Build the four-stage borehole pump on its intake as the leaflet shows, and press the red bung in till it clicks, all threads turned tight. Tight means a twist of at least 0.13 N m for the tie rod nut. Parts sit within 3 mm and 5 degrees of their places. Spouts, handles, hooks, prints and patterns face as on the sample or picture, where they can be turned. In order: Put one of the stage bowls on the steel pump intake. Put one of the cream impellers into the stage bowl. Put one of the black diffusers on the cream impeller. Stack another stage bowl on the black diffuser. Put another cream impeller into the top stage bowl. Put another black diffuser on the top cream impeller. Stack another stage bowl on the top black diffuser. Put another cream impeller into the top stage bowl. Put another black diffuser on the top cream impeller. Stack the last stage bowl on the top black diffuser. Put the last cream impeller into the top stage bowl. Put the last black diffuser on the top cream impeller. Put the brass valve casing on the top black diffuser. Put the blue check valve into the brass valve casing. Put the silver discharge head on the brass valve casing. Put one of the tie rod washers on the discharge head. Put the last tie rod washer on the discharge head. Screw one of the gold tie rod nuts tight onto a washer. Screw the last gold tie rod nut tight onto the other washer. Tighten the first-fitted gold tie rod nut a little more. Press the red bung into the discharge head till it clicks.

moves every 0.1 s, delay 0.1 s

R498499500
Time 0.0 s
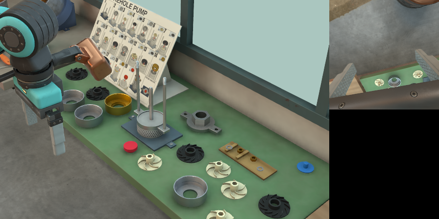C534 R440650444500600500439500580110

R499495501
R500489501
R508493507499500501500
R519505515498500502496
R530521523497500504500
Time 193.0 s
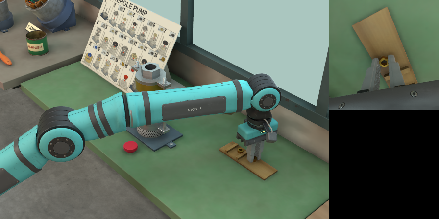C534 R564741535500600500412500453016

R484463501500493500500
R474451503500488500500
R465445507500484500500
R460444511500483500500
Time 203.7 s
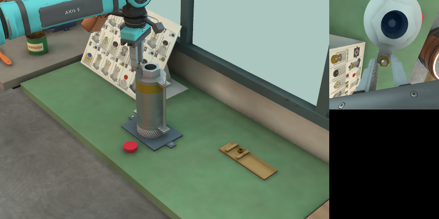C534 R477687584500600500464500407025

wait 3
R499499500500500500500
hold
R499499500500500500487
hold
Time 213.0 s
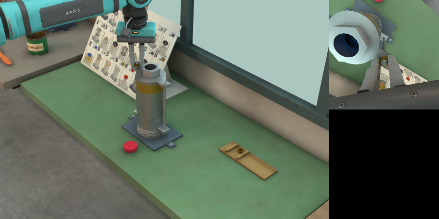C534 R477688584500600500401500515016

R499499500500571500500
R499499500500570500500
R499499500500570500500
R499499500499571500500
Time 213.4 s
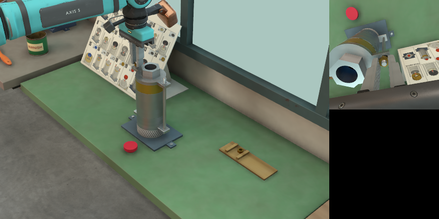C534 R477688584500600500443499582016

R499499500499571500500
R499499500499571500500
R499499500499571500500
R499499500499571500500
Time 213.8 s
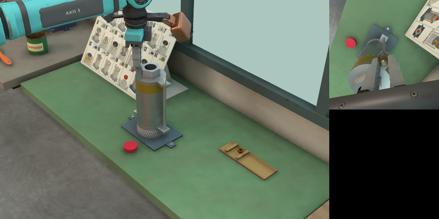C534 R477688583500600500511500599016

R499499500499571500500
R499499500499571500500
R499499500499571500500
R499499500499571500500
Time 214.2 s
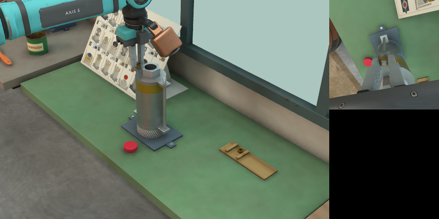C534 R477688583500600500586500551016

R499499500500570500500
R499499500500569500500
R499499500500561500500
R499499500500551500500
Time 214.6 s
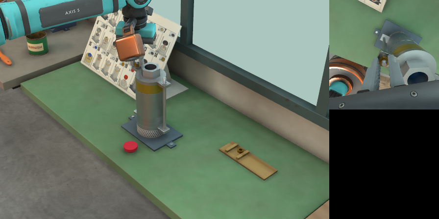C534 R477688583500600500596500472016

R499499500500536500500
R499499500500524500510
R499499500500513500509
hold
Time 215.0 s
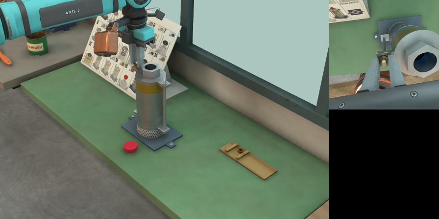C534 R477688583500600500572500430026

hold
R499498500500496500500
R499498500500477500500
R499498500500455500500
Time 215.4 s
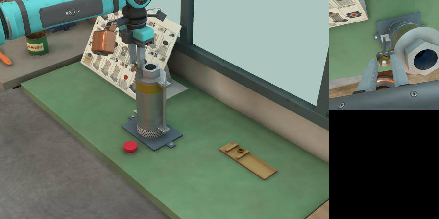C534 R477688584500600500569500427025

R499499500500439500500
R499499500500432500500
R499499500500430500500
R498498500500429500500
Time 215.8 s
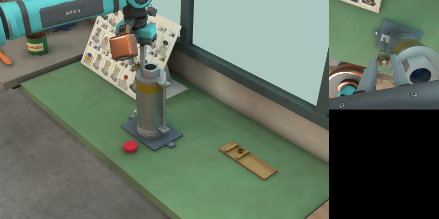C534 R477688584500600500598500478025

R498498500500429499500
R498498500501429499500
R499499500501429500500
R499499499500429500500
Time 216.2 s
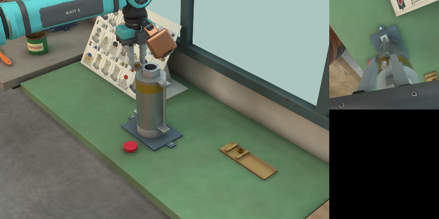C534 R477688584500600500583500556025

R499499499500429500500
R499498500500429499500
R499498500501429500500
R499499500501429500500
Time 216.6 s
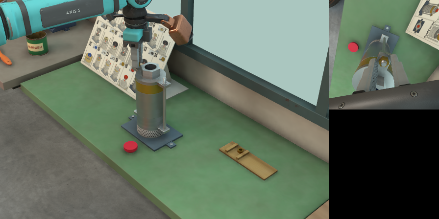C534 R477688584500600499515501599025

R499499499501429500500
R499499499501429500500
R498498500500430500500
R499499500500430500500
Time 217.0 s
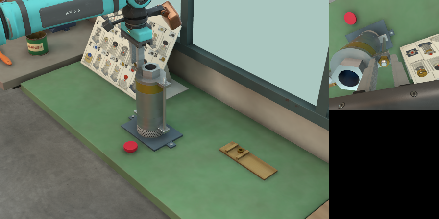C534 R477688584500600500438500578025

R499499500500429500500
R499499500501429500500
R499498500500429500500
R499498500500429501500
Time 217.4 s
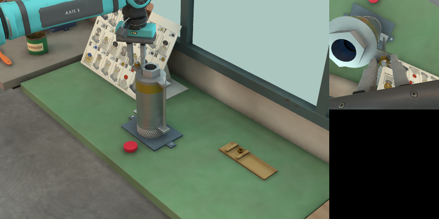C534 R477688584500600500400500508025

R499499499500429501500
R499499499500431501500
R499499499500439500500
R499498500500449500500
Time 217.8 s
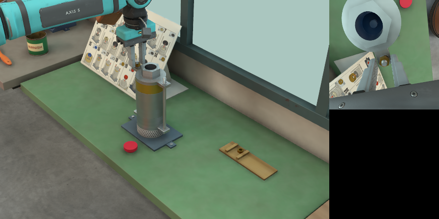C534 R477688584500600500426500433025

R499499500500464500500
R499499500500476500500
hold
hold
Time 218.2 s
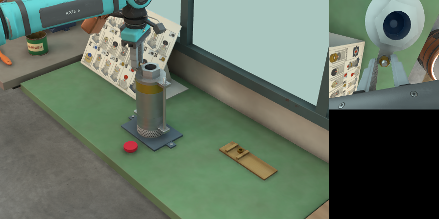C534 R477688584500600500466500406025

hold
R499499500500500500487
hold
hold
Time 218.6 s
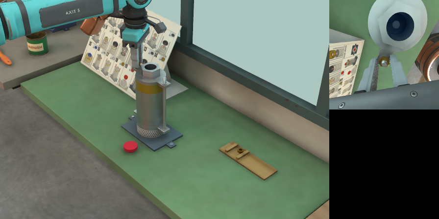C534 R477688583500600500471500404017

hold
R499498500500500500494
hold
hold
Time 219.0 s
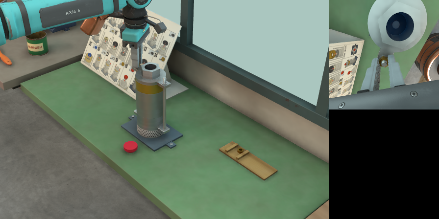C534 R477688583500600500471500404016

R498498500500522500500
R498499500500545500500
R498499500500563500500
R499499500500569500500
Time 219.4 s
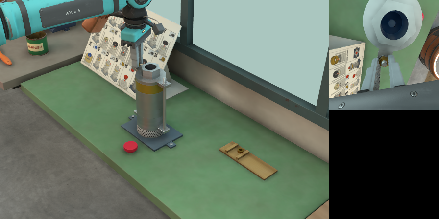C534 R477688583500600500452500412016

R499499500500570500500
R499499500500571500500
R499499500500571500500
R499499501500571499500
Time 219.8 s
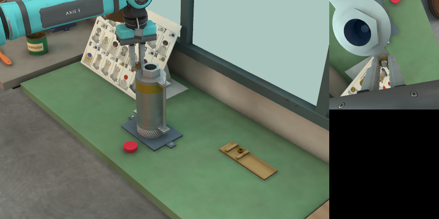C534 R477688583499600500404499474016

R499499501500571499500
R499499501500571499500
R499499500500571499500
R499499500500571499500
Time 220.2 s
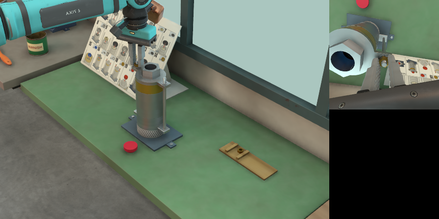C534 R477688583499600500415499553016

R499499500499571499500
R499499500499571500500
R499499500499571500500
R499499500499570500500
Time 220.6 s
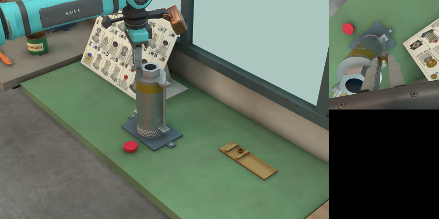C534 R477688583500600500481499598016

R499499500499570500500
R499499500499571500500
R499499500499571500500
R499499500499571500500
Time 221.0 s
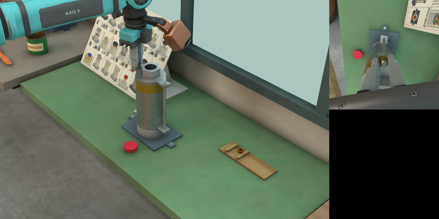C534 R477688584500600501558500581016

R499499500499571500500
R499499500499571500500
R499499500500571500500
R499499500500569500500
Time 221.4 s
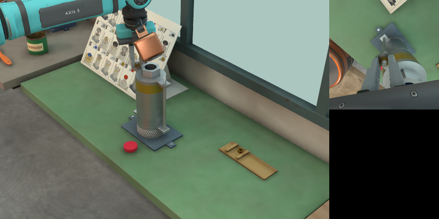C534 R477688584500600500599500512016

R499499500500561500500
R499499500500551500500
R499499500500537500500
R499499500500524500510
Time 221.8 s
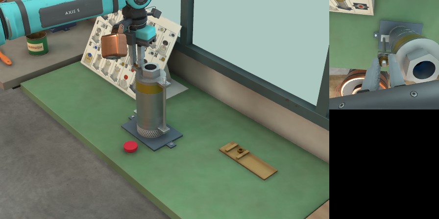C534 R477688584500600500582500443016

R499499500500512500509
hold
hold
R498498499500497500500
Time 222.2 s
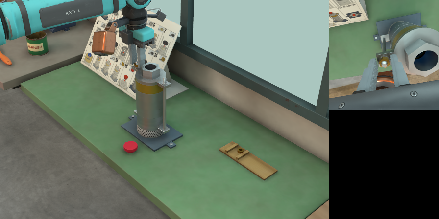C534 R477688584500600500568500427025

R498498500500479500500
R499498500500458500500
R499498500500442500500
R499499500500435500500
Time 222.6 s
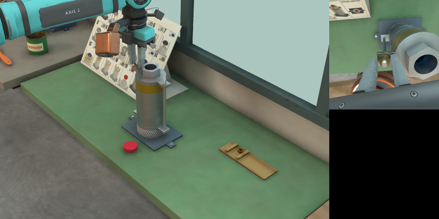C534 R477688584500600500581500442025

R499499500500434500500
R499499500500433500500
R499499500500433500500
R499498499500433500500
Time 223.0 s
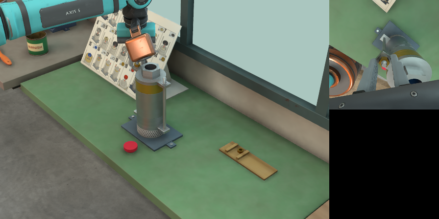C534 R477688584500600500600500503025

R498498499500433499500
R498498499501433499500
R498498500501433500500
R499499500500433500500
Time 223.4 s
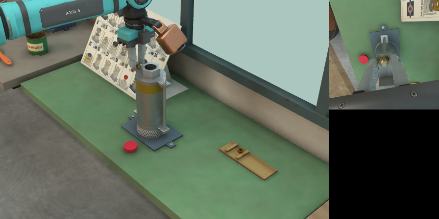C534 R477688584500600500561500579025

R500499500500433500500
R499499500500433500500
R499498500501434500500
R499499500501434500500
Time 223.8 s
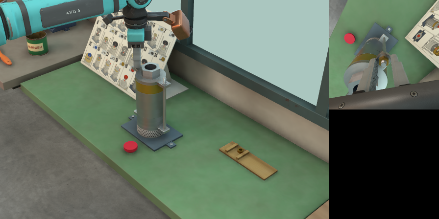C534 R477688584500600499489501599025

R499499499501433500500
R499499499501433500500
R499498499500433500500
R499498500500435500500
